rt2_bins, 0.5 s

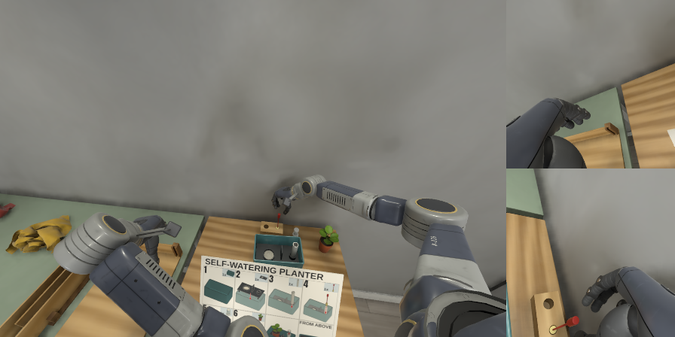R 626 -258 188, -1 0 -100, 89 45 -1, 31, tips 15 24 125, 24 70 125, 6 70 126, -10 40 66, -21 39 59. L 440 169 350, 0 0 -100, -100 0 0, 96, tips 15 12 123, 21 -106 124, 4 -106 125, -13 -107 122, -28 -104 102. Base. Camera 120 -20 816, 78 -17 -60, -21 -98 0

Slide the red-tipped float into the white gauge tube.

0 134 129 114 128 128 115 172 128 128 128 128 128 128 128 128 128 128 128 128 128 128 128 128 128 128 128 128 128 0 128 128 128 128 128 128 128 128 128 128 128 128 128 128 128 128 128 128
